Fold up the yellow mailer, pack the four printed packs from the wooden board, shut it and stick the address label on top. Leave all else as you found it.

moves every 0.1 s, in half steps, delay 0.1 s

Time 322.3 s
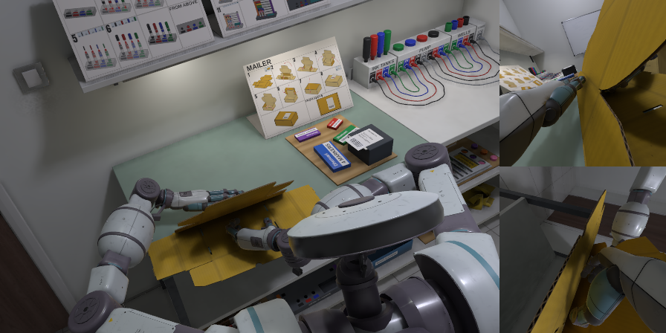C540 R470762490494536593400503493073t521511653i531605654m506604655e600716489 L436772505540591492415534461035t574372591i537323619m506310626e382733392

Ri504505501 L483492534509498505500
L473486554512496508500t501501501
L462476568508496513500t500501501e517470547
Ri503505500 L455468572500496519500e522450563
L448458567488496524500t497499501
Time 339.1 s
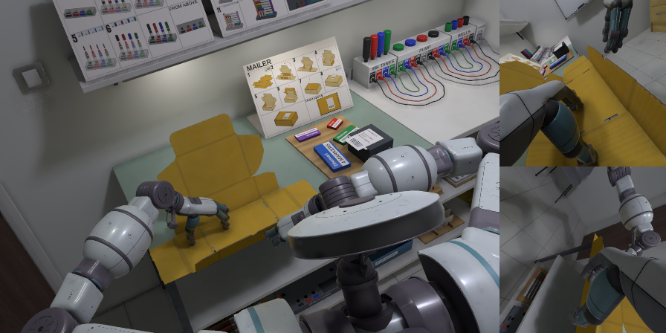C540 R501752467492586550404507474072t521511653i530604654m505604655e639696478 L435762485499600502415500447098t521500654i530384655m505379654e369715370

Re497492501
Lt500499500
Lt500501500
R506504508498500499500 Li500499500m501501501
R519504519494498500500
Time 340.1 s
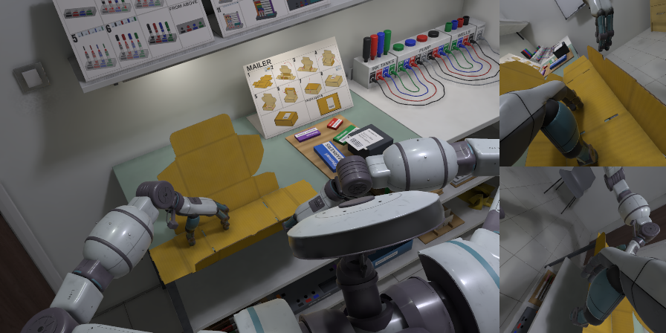C540 R516755478490593535406503465072t521511653i530604654m505604655e655695468 L434762485499600503415500447098t521500654i530383655m505378654e369715370

R548534580480492498500
R519530579485496495500 Lt500499500
R494518580487500494500 Lt500501500i500499500
R470504575488500492500m501501499e447498542
R455496570488500492500e435492549 Lm501501501
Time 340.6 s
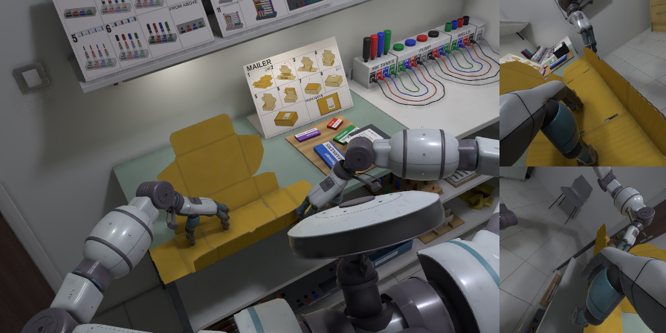C540 R524761496491598520408499460072t521511653i530604654m505604655e659699465 L435762485499600503415500447099t521500653i530383655m505379654e368715370

R440492557488502492500e421490553
R428490542488502492500e417490552
R420492521488502490500m499501500
R418498502489502488500
R422504482488502490500 Lt500499500
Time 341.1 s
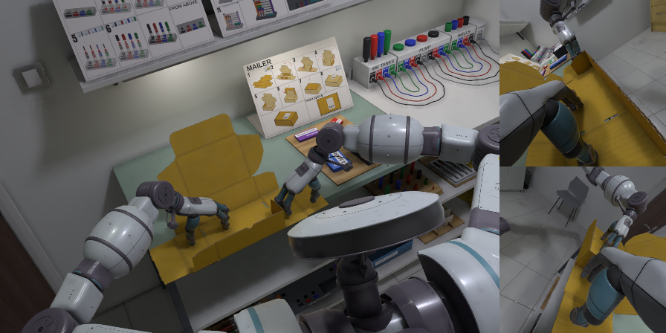C540 R508759506498600509408501460072t521511653i530604654m506604654e639697478 L435762485499600503415500447099t522500654i530383655m505379654e368715370

R429510465488500490500e430494529
R443514455486500491500e438494523
R455512450488500492500
R471508458489502495500 Lt500501500
R484504470i500501500
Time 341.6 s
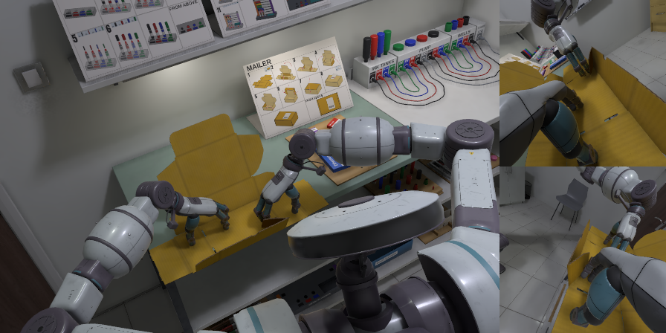C540 R494761497505600498408504460072t521511653i530603654m506605654e622696485 L434762485499600503415500447099t522500653i530383655m505378654e369715370

R491502495497500501500
R490500518501498504500
R491498548504500508500i500502500e493504502
R498496573506500508500e500504500
R518494589505500506500e507508498
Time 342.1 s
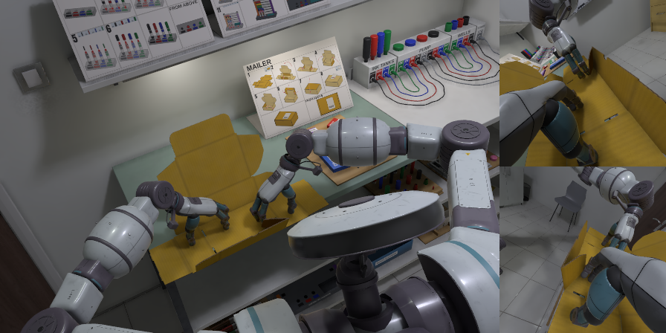C540 R491760499503600498408502460073t521511653i530605654m506605654e619697486 L434762485499600503415500447099t522500654i530383655m505379654e369715370

R544492593i500500501e516510495
R565490594497500501500i500499500e523504493
R576486593496500499500e523500493
R574486592493500496500e509500497
R567486594489500495500e491498503
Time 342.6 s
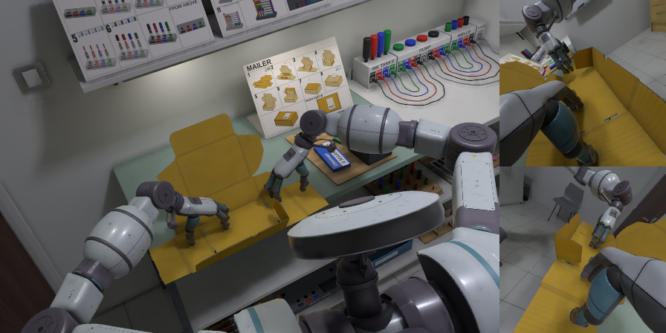C540 R505757522501600497408500460073t521511653i530604654m506605654e623699485 L435762485499600503415500447099t522500654i530383655m505379654e368715370

R544488600485500493500e458498512
R513492605483500493500e418502522 Lt500499500
R492496586487500494500e411502524
R488500545
Lt499500500
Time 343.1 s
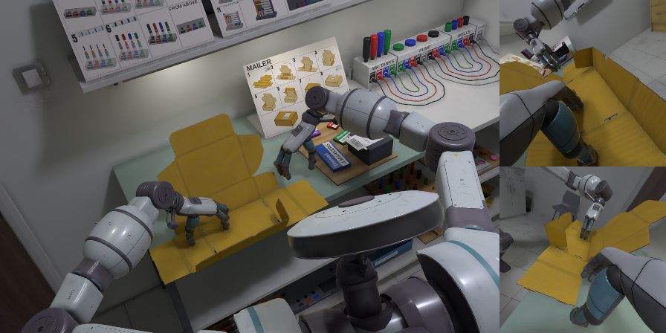C540 R512754544504599484408497460073t521511653i530604654m506605654e611699488 L434762485499600503415500447099t522500653i530383655m505378654e368715370

Lt499501500
hold
Lt500501500
hold
R497504503 Lt500500501
Lt500499500
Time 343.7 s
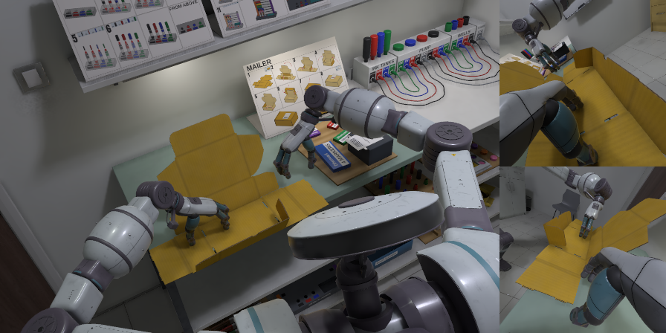C540 R512754544505599485408499460073t521511653i530604654m506605654e609699489 L435762485499600503415500447099t521500654i530383655m505379654e368715370

Li500501500m501502501
Lt500496500i500503500m501503501
Lt500493501i500505501m501504501
Lt500495501i500503501m501503501
R496504507498500499500 Lt500498500i500501500m501502500
R480506531494500498500 Lt500498500m501502501
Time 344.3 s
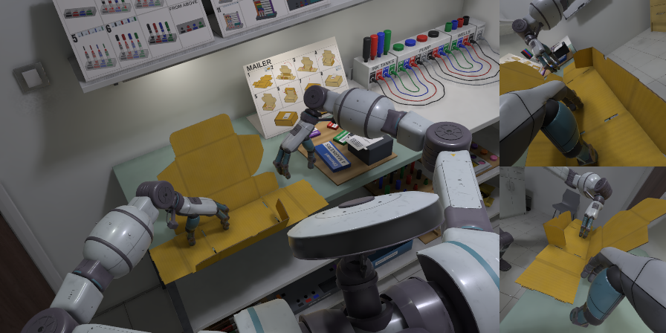C540 R512754544505599485408499460073t521511653i530604654m506605654e609699489 L434762485499600502415500447098t521500654i530384655m505379654e368715370

R463506560489500496500 Lt500496500i500503500m501503501
R447512563484500497500 Lt500497500i500502500
R435524540484500497500 Lt500498500i500501500m501502501
R437534506489500496500e398514499 Lt500499500
R452534472494498498500 Lt500500501i501500500m501501501
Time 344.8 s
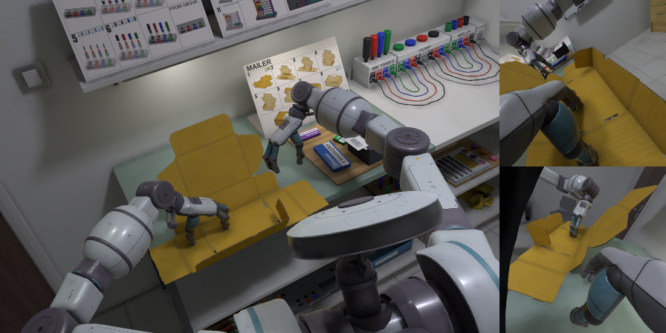C540 R501757554506596474408495461073t521511653i530604654m506605654e583703491 L435762485499600502415500448098t521500653i529384655m505379654e368715370

R479528454500500500500
R510518442505500504500 Lt500501500i500499500
R529506440512502510500e636502494 Lt500500499i500500501
R538498439516502517500e652502482 Lt500497500i500502501m501502501
R535496435518502524500e648506475 Lt500498500i500501500
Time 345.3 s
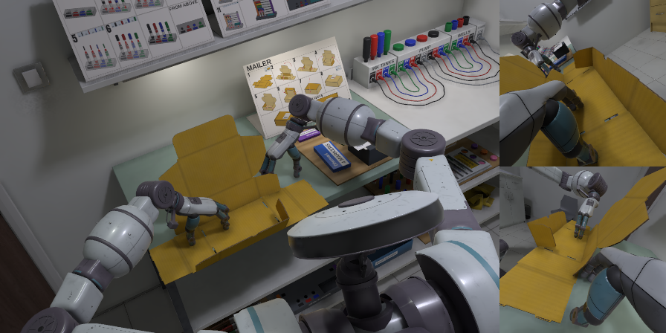C540 R500762542503598478408494461073t521511653i529604654m506605654e594705490 L434762485499600502415500448098t522500653i530384655m505379654e369715370

R528494431518504531500
R516494429520504531500 Lt500499500i500500499
R501496429521504526500i501500500 Lt500500501
R483496434525502514500e569498473 Lt500501500i500499500m501501501
R467500439525502500500e528476490
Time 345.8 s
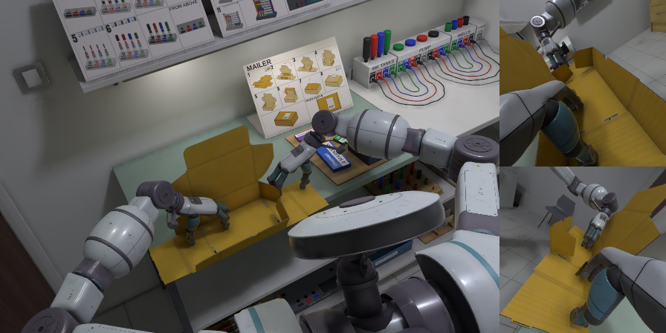C540 R503760526482598497409482461073t521511653i530604654m506605654e627708483 L435762485499600502415500447098t521500654i530384654m505379654e368715370

R451500449523502486500e487458508
R440502463517500478500e447452523
R434506477509500478500e424458529
R428504490502500482500e418472527
R432508498496500486500m500500501e419488523
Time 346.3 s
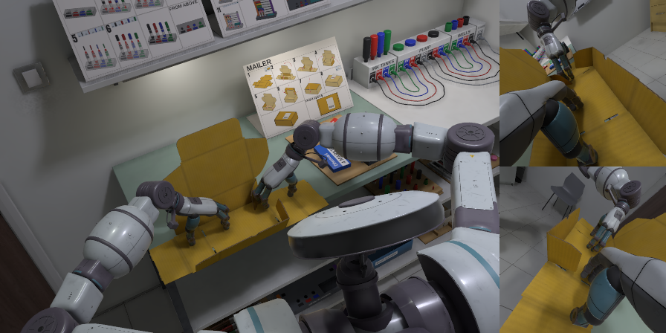C540 R490760516495599512408501461073t521511653i530604654m506604654e622699485 L435762485499600503415500448099t521500654i530383655m505379654e369715370

R439506506494500492500e429498518
R453506510493500496500e444500512
R470504508
R488502498496500501500
R502500482496500501500
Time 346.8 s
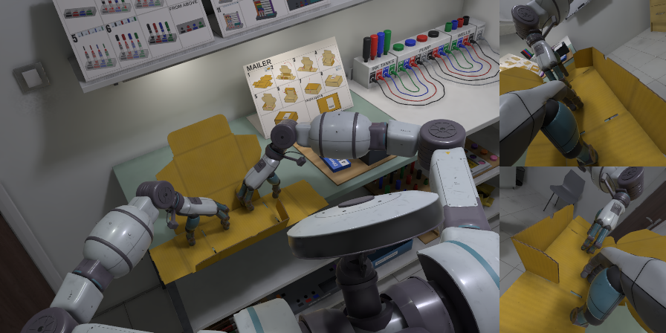C540 R479761517501600508408504461072t521511653i530604654m506604655e606697489 L435762485499600502415500448099t521500654i530383655m505379654e369714370

R513500464492500500500
R520500450490500499500 Lt500501500
R523506453490500499500m500501499e529500494
R518516468494500498500 Li500499500
R509520484
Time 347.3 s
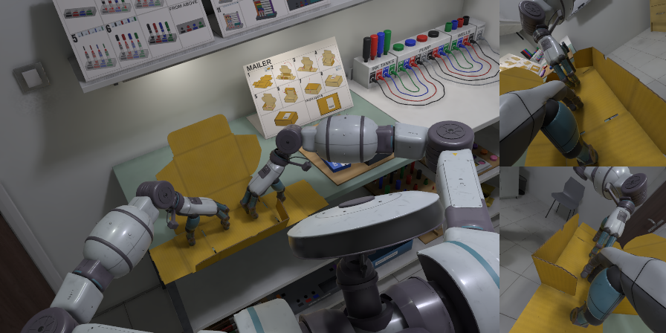C540 R483761507501600501408501460073t521511653i530604654m506604654e611698488 L435762485499600503415500448099t521500654i530383655m505379654e369715370

R504522495
R502520501
Rm500500501 Li500501500
Ri501501501
Lt501500500
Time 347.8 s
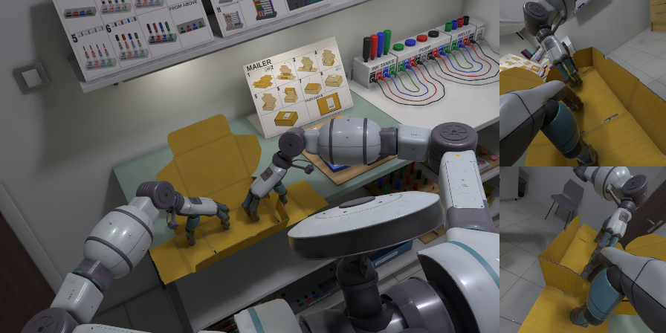C540 R484762505500600500408500461073t521511653i529604654m506605654e613699488 L435762485499600503415500447099t521500654i530382655m505379654e369715370

hold
Lt500496500i500503500
Ri501502500 L498512499495500503500t500488501i500508501m501504501
L499502497495496503500t501479500i500514501m501507501
Rt500501500 L490490491495494503500t501472500i500517501m501511501e495484490
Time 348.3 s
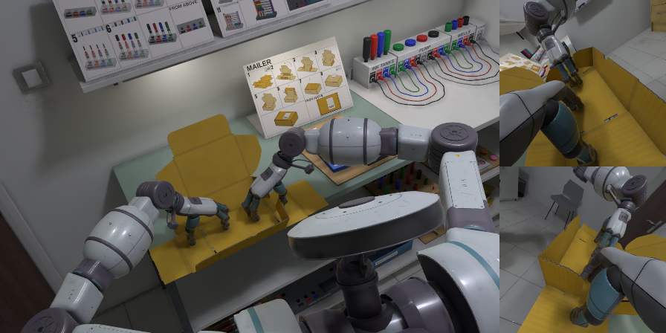C540 R483762505499600500408499461072t521511653i529603655m506604654e613700488 L435762485499600502415500447092t521495654i530386655m505379654e368715370

L475478480497492501500t501477498i500516500m500510500e490478472
Ri501503500m500500501 L450474459498496499500t501481496i500516498m500513499e484478443
L431482441t499514500i500497499m500508500e483484421
L418492428499502497500t499520501i500491500m500503500e483482407
L436498442
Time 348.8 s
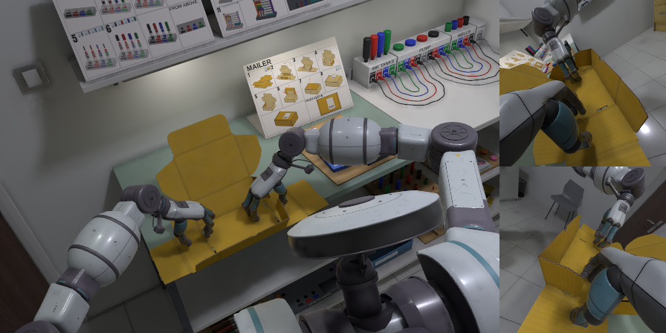C540 R483762505499600500408500461072t521511653i530604654m506604654e613699488 L424758475498600501417499444055t522475653i530403655m506396654e366711360

Ri501503501 L469500471
hold
Lt500501500
hold
R500520500 L497502501500500500500
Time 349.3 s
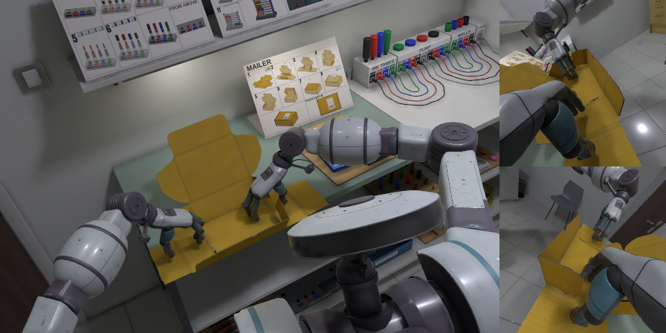C540 R484762505499600500408499461072t521512653i530604655m506605655e613699488 L418757469499600500417499444072t521488653i530396655m506395654e364709350

hold
L499502502
Ri500503500
R499502502500500500500t500499500
Ri500503499
Ri500501499
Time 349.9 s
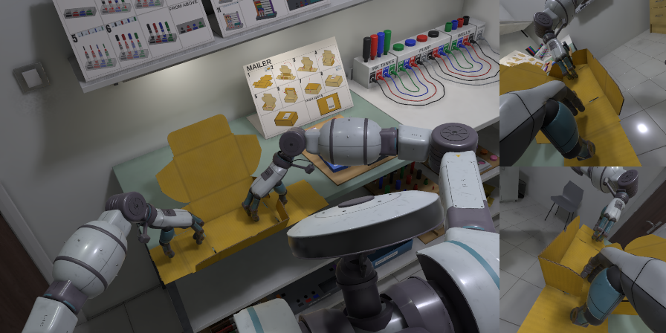C540 R483762505498600499408498461073t521512653i530606655m506604655e613700488 L418757469499600501417500444072t521488653i530396655m506395654e364709350

Ri500498500
Rm500500499
R500506500501500498500 L494500494
R503514499502500494500 L484500483
R503518497502500494500 L468498461502502501500
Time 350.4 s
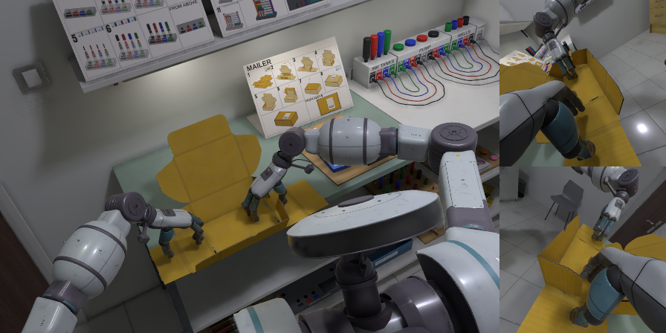C540 R483762506499600500408499461073t522511653i530605655m506604654e613700488 L417757469499600500417499444072t521488653i530396655m506395654e364709350

R503518497502500494500 L449498434506502502500
Ri500499500 L444500411507500504500
R503518499m500500501 L458502401509500505500
L486504397512500508500
Ri501499500 L518508397513500510500
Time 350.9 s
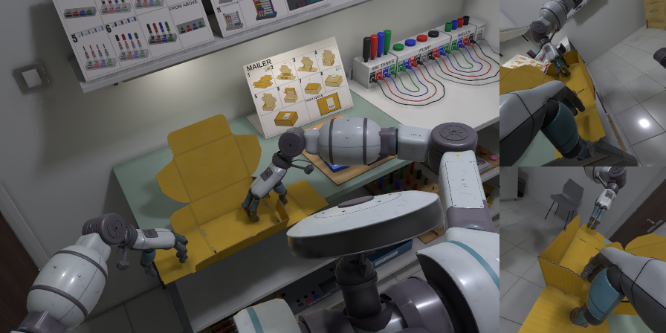C540 R483762505500600500408500461073t521511653i529605654m506604654e613700488 L407757452496600506416500445072t521488653i530396655m506395654e364703328

L540510397515500511500
Ri501498500m500501501 L554512408516500509500
Rt500501500 L563512432512500508500
L571512474509502505500
Ri501498501 L560512517
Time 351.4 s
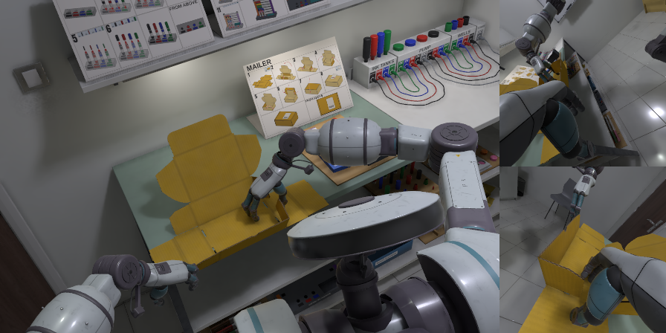C540 R484762505500600501408500461073t522511653i529605654m506604654e613700488 L419759427486597520417499445072t521488653i530396655m506395654e370691300

L534510551
L504506566495500496500
Ri501498500 L478500571491500495500
L467496573490500493500
Rm500501501 L472494577490500493500e485530581
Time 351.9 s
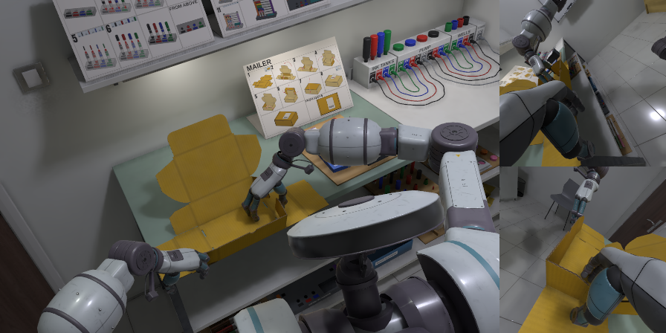C540 R484762505500600500408500461072t522512653i530605655m506604654e613700488 L422760440488598518416500445072t521488653i530396655m506395654e366698313

Ri501498500 L488492580487498494500m499501500
L507486580487498496500
Rm500502501 L527490575487498496500
L544496566487500496500
L556502555485500495500m500499500
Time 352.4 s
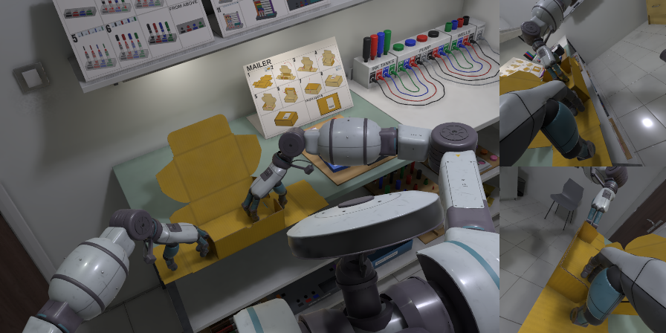C540 R483762505500600500408500461072t522512653i530604654m506604654e613699488 L422758457493599508416499445071t521488653i530396655m506397654e364706337

L567510542485498495500e508518588
Rm500502501 L569514528485498493500
Ri501497501 L566514510487500494500
L552510502492500493500i500499499
L535506496495500496500i500498499
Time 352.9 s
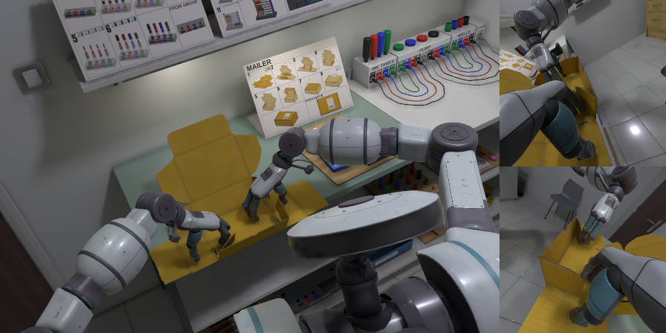C540 R484762505500600500408500461072t522512653i530605655m506604654e613700488 L440760465499600494416496445071t521488653i530397655m506396654e365711357

Rm500502501 L514502502
L495500515503500499500
Ri501497500 L471498531506500500500
L446498540510500501500i501499501
L422494536508500500500e497492489
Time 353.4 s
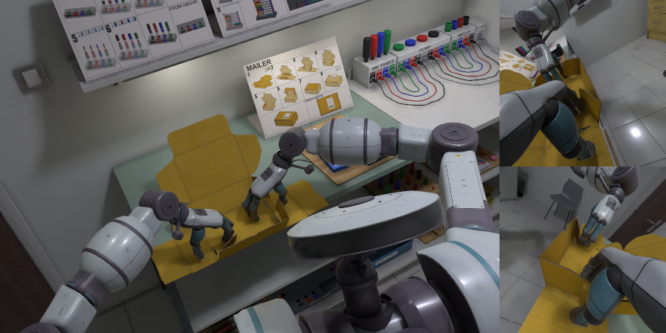C540 R484762505499600500408500461072t522512653i530605655m506604655e613700488 L439760469500600496416498445072t521488653i530395654m506396654e366713360

L404492520504500499500e494488473
L393488502501500498500i500501500e494486467
Rm499503501 L386488490497500497500e494490460
L404490487e495488469
L448496492496500499500
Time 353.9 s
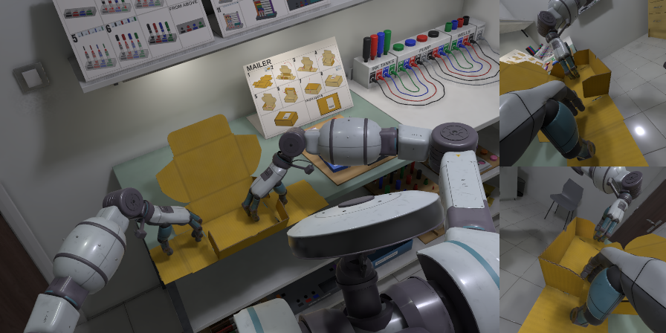C540 R484762505499600500408500461072t522512653i530604655m506604655e613700488 L417757471502600498416500445072t521488653i530395655m506396654e365710354

Ri501497500 L485500500
hold
hold
hold
L454496498497500497500
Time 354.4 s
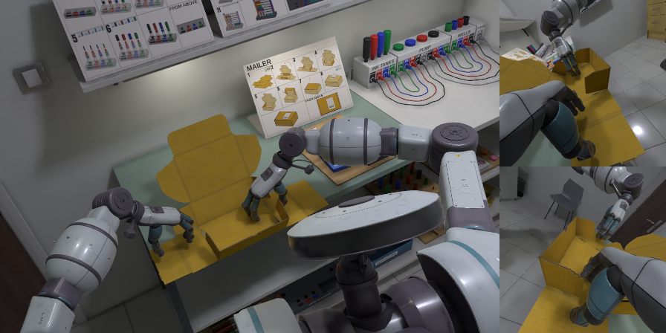C540 R484762505499600500408500461072t522512653i530604655m506604654e613700488 L410756470502600496416500445072t521488653i530395655m506396654e365710352

Ri500497500 L411490502492500493500
L393488521488500490500
L408494547487500490500
L424498577487500490500e518508602
Ri500497500 L439504596487500490500e529506622
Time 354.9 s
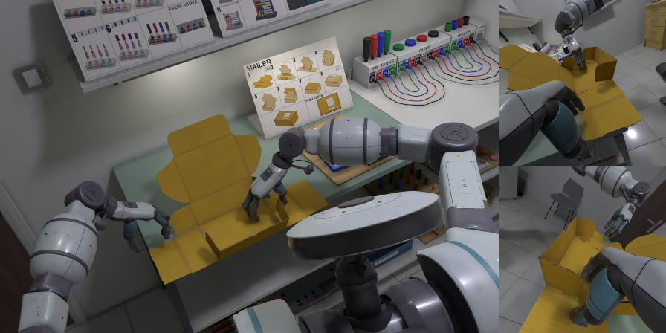C540 R483762505500600501408500461072t522512653i530604655m505604654e613699488 L392754473509599490416502445072t521488653i530395655m506396654e365711358

Rm500504501 L462512601488500490500
L487522590488500492500
L520532565490500493500
L545536537493500496500
Ri500497500 L552530502498500499500
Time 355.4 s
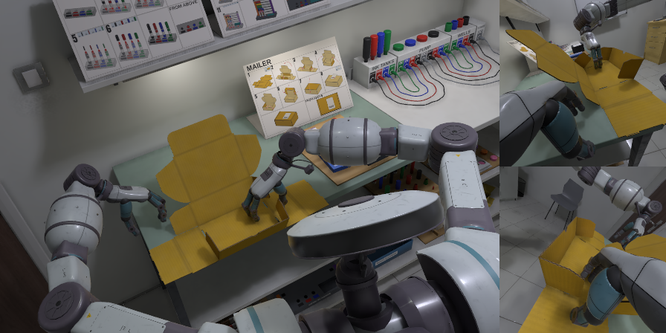C540 R484762505500600500408500461072t522512653i530604654m505604654e613699488 L387758495520596479417505445072t521488653i530395655m506396654e374714386

Rm501504501 L546518473504500501500e481504452
L536508451510500503500
L531502441515498505500
L530498436520498502500
Rm500504502 L532498437525498501500i500501500
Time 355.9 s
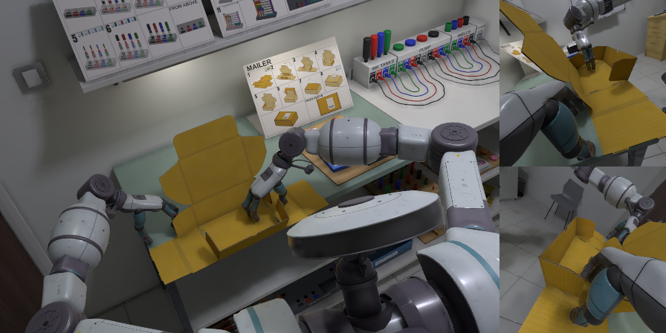C540 R484762505500600500408500461072t522512653i530604654m506604654e613700488 L397761486516598486417506445072t521488653i530395655m506396654e370716375

L539496443532498499500
L547494450536496499500i500501500e481484385
Ri499497500 L555494458533496502500
L561496471526496510500
L566500491515498519500
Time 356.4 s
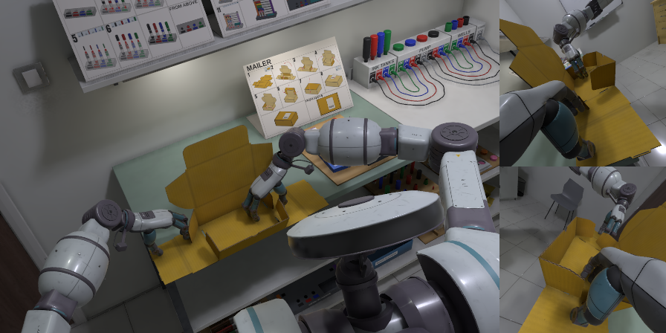C540 R484762505500600501408500461072t522512653i530604654m506604654e613699488 L409759474513598513418518446072t521488653i530397655m506396654e365713347

L567500508504498526500i500499500
L563500528494500525500
L554498542488500524500
L547502552485500514500e513504598
L542506555485500508500
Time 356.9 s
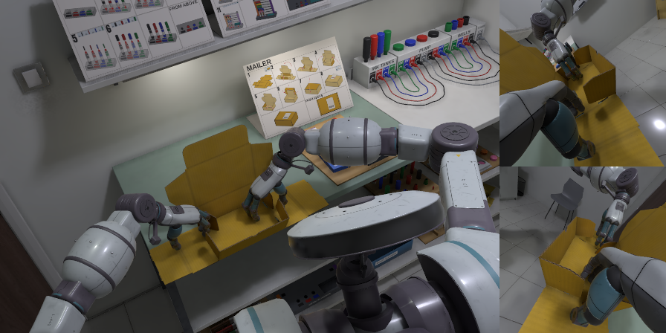C540 R484762505500600501408500461071t522512653i529603654m506604654e613699488 L423759478493599512417501445072t521488653i530396655m506396654e365713353

L531510554489500501500
Ri500499500 L525510548492500498500
Ri500499501m501504502 L514508536495500496500
L508504521m501499500
L510500501497500497500
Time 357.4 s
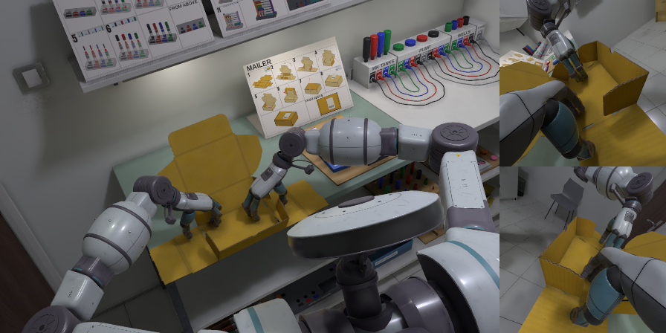C540 R484762505499600501408500461072t522512653i530603655m506605655e613700488 L430760489493600504416497445072t521488653i530396655m506396654e369715372

L518494483495500494500
L526482462494500492500m500499500
Ri501500500m500504501 L529472453494500492500m499499500
L526466458
Ri500500499 L515472471496500499500m499500500e494482486
